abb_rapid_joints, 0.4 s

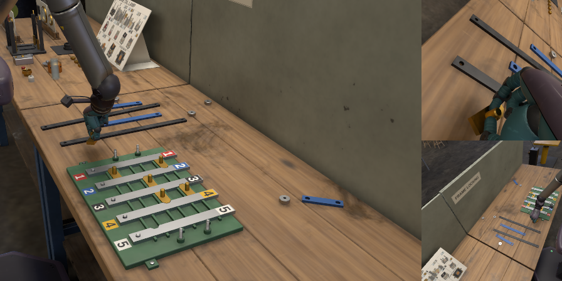R joints 55 55 21 112 18 41 -144, 349 -114 42, 0 0 -100, 4 100 0, 1, tips 17 34 106, 18 56 108, 6 44 63, -10 41 56, -22 42 51. Torso joints 774. Base. Camera -24 -1387 702, 47 76 -45, 86 -51 5
MoveAbsJ [55.3,54.6,20.8,111.6,18.3,40.6,-143.7], vmax, fine, tool0;
g_MoveTo 1.2;
Set_thumb [17.4,34.1,106.1];
Set_index [18.5,56.3,108.4];
Set_middle [6.3,44.4,63.5];
Set_ring [-10.2,41.3,56.3];
Set_little [-21.8,41.6,51.4];
Set_torso [774.1];
Set_base [0.0,0.0,0.0];

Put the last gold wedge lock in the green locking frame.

MoveAbsJ [63.9,49.7,17.8,110.2,28.3,41.1,-137.3], vmax, fine, tool0;
g_MoveTo 0.1;
Set_thumb [17.8,39.3,103.9];
Set_index [19.6,50.3,105.3];
Set_middle [6.3,45.3,62.6];
Set_ring [-10.1,43.2,55.5];
Set_little [-21.2,41.0,51.9];
